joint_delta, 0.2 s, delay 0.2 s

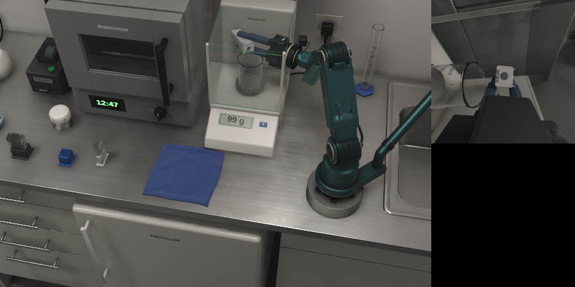R joints 18 27 126 -48 -68 -60, 446 -5 234, 90 44 -6, 13 -14 98, 24. Camera -591 707 1299, 55 -32 -77, -54 -84 -3

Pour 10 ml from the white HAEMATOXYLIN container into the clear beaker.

R499506502508485479495
